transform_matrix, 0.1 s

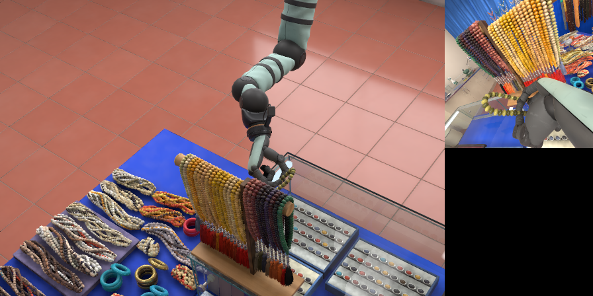R 569 274 145, 3 88 -48, 98 -13 -17, 0, tips 14 37 108, 21 53 109, 5 44 63, -12 42 56, -28 40 51. Base. Camera 1458 941 1360, -52 -50 -69, -62 78 -10
matrix: 0.212 0.977 0.031 0.569 0.461 -0.128 0.878 0.274 0.862 -0.172 -0.478 0.145; gripper: 0.000; thumb: 0.014 0.037 0.108; index: 0.021 0.053 0.109; middle: 0.005 0.044 0.063; ring: -0.012 0.042 0.056; little: -0.028 0.040 0.051
base: 0.000 0.000 0.000

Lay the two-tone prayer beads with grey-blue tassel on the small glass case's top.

matrix: 0.160 0.987 -0.018 0.556 0.589 -0.081 0.804 0.307 0.792 -0.139 -0.594 0.123; thumb: 0.017 0.044 0.105; index: 0.021 0.046 0.105; ring: -0.011 0.042 0.057; little: -0.027 0.040 0.051
